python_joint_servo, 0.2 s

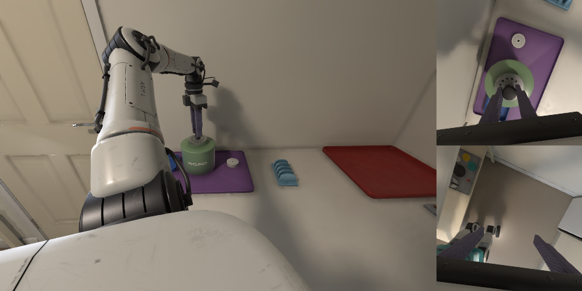R joints -11 136 37 90 -44 105 -153, 372 -334 401, 0 0 -100, 0 -100 0, 128. L joints 8 120 -50 57 -42 78 137, 204 766 184, 0 0 -100, 20 -98 0, 32. Torso joints 361. Base. Head 73 30. Camera 96 86 515, 25 83 -50, 96 -28 0
right.servo_j([-0.197, 2.365, 0.652, 1.571, -0.760, 1.835, -2.676])
right.gripper.move(0.128)
left.servo_j([0.140, 2.098, -0.879, 0.987, -0.726, 1.368, 2.384])
left.gripper.move(0.032)
torso.move(0.361)
base.move(0.000, 0.000, 0.000)
head.move(1.282, 0.527)

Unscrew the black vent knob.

right.servo_j([-0.198, 2.366, 0.653, 1.570, -0.759, 1.835, -2.676])
left.servo_j([0.105, 2.108, -0.889, 0.991, -0.690, 1.350, 2.562])
left.gripper.move(0.047)
